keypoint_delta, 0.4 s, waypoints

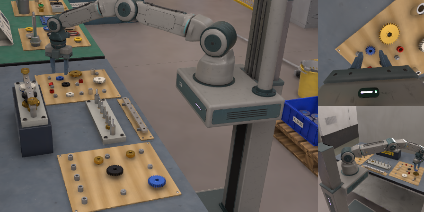R -407 828 1908, 0 100 1, 98 0 -17, 48. Base. Camera 870, 2 46 89, 100 -5 0

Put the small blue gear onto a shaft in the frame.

R499519500510500528487501473 B500500500
